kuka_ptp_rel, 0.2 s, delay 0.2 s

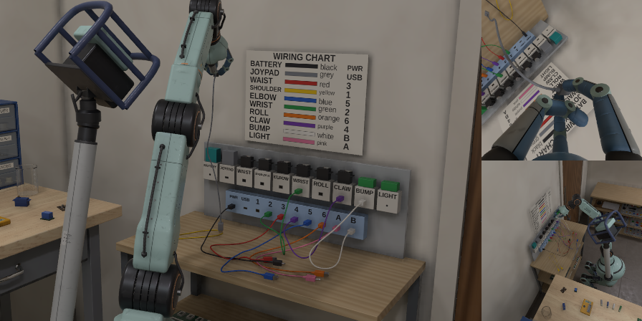R joints -26 -1 37 -4 84 -4, 486 170 530, 66 32 -68, 61 29 73, 21, tips 0 28 102, 13 2 142, -13 2 142. Torso joints 48. Base. Camera -942 -800 652, 83 51 -22, 53 -85 1

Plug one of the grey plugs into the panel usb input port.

PTP_REL {A1 -2.68, A2 -1.72, A3 3.58, A4 -5.27, A5 0.79, A6 5.63}
GRIP(5.9)
